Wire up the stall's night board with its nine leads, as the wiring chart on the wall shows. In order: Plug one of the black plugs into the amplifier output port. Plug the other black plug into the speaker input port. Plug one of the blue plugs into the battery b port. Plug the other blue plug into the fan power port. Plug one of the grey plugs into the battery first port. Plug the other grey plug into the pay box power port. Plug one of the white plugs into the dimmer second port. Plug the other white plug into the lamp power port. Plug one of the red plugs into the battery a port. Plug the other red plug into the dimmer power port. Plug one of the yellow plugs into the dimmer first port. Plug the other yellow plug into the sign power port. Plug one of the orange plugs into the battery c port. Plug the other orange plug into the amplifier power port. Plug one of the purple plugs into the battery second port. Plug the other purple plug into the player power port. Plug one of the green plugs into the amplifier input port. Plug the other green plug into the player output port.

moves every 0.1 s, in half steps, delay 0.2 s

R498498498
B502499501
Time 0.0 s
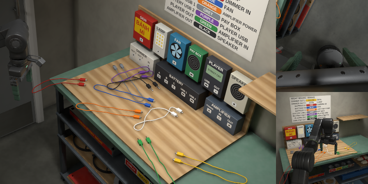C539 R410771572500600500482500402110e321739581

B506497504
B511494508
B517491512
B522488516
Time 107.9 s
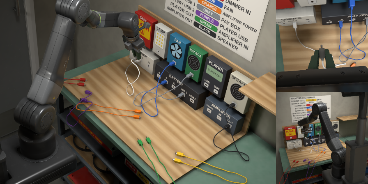C539 R526796679525595521564500424015e456695604

R561522562507502494500
R547512543
R532506523
R516502509
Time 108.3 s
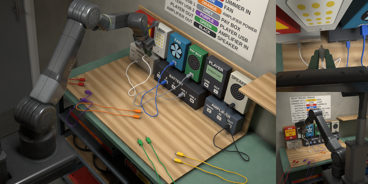C539 R540802696529592525564500423015e465708617

hold
R502498498500500498500
hold
hold
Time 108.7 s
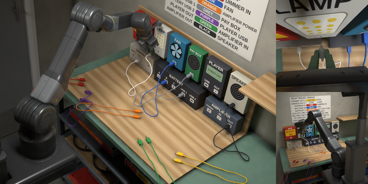C539 R543803698530592525564500423015e467712620

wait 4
R499498496
hold
hold
hold
R510496506
R517496513
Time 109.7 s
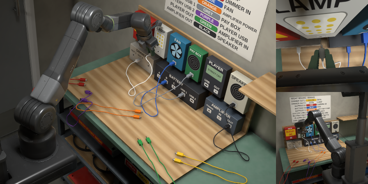C539 R543803698530592525564500423015e467712620

R517500513
R512498509502500500500
R514496509
R517498513
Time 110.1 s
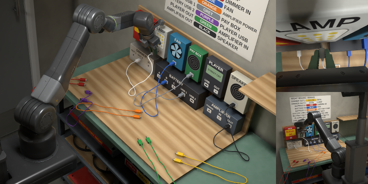C539 R546803701530592525564500423015e469715622

R517500513
R517498513
R517498513
R513498511
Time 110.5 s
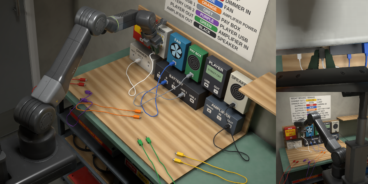C539 R548803702529593524564500423015e471719624

R508498506
R500498500
R500498498
hold
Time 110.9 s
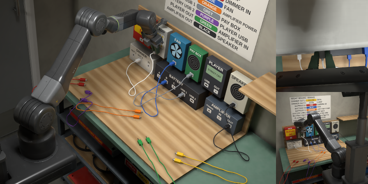C539 R549803703530592525564500423015e471720624

hold
R504498501
R507498505
R510498506
R512498509
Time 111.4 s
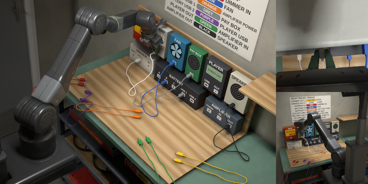C539 R549803703530592525564500423015e471719624

hold
hold
hold
R505498503
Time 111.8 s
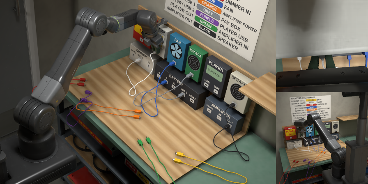C539 R549803703529593524564500423015e472720625

R500498498
hold
R500498498
R500498498
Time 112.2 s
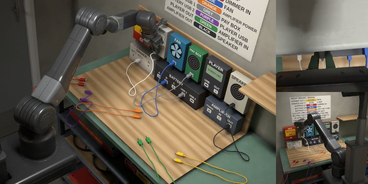C539 R549803703530592525564500423015e471719624

hold
R500498498500500500513
hold
hold
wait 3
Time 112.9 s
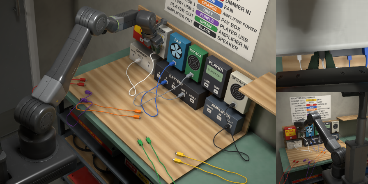C539 R549803703530592525564500423022e471719624

R497496495
R487486489
R473474480500502500500
R445470465500508500500
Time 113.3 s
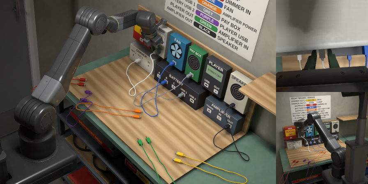C539 R548802703530592525564500423028e471719624

R418476457500514500500
R402494459500520500500
R399514461500524500500
R398530466500526500500
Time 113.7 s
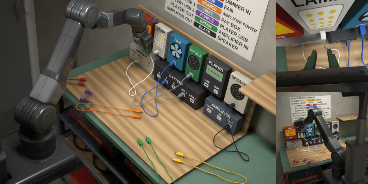C539 R534797695532592523558500418028e463708618

R398536468500528500500
R401538469500528500500
R401538469500528500500
R399540470500528500500
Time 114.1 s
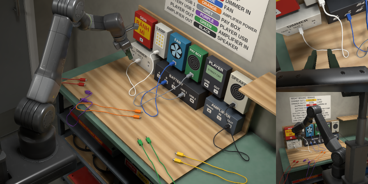C539 R512804688537592516540500408028e450700614

R397538470500528500500
R398534468500528500500
R398532466500528500500
R398532466500528502500
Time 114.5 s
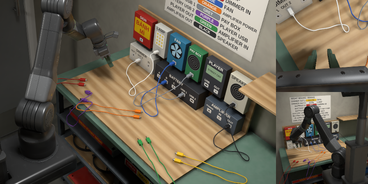C539 R489813682540591508520500402028e439698615

R400532465500526502500
R411528469500524500500
R424522474500520500500
R447516481500514502500
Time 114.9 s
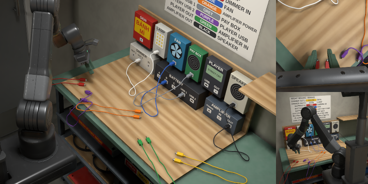C539 R467820675541591500499500400028e428698617

R468510487500510502500
R486504493
hold
R500500498
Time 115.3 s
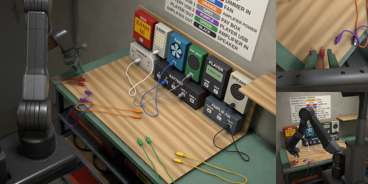C539 R456824672541591496489501401028e421698618

hold
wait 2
R500508500
R500522500
R500536500
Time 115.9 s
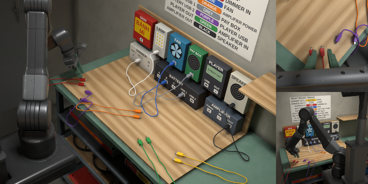C539 R456824672541591496489501401028e421699618

R500544498
R500546498
R500540498500500500500
R500528498
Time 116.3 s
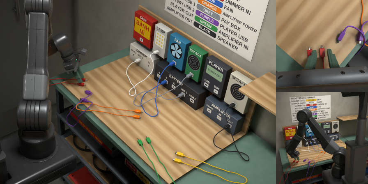C539 R456833672541591496489500401028e421703623

R500518498
R500508498
hold
hold
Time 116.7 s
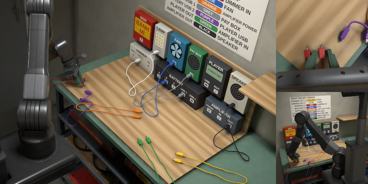C539 R456839672541591496489500401028e421707628

R500498498500500500472
hold
hold
hold
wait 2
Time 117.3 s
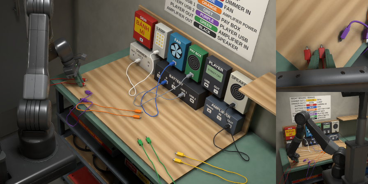C539 R456839672541591495489500401015e421707628

R502488498
R505468497500498500500
R519444492500494500500
R538422487500486500500
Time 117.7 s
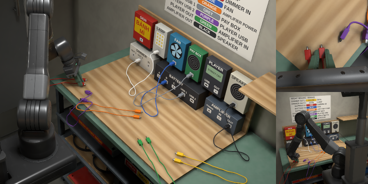C539 R456837672541591496490500401015e421707627

R560414482500480500500
R577420476500474500500
R588430474500470500500
R596438472500468500500
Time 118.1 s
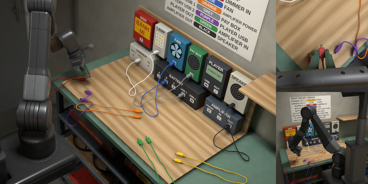C539 R466820670540591501502500400015e426697616

R601446473500466498500
R603452475500466498500
R604458478500468498500
R607462484500468498500
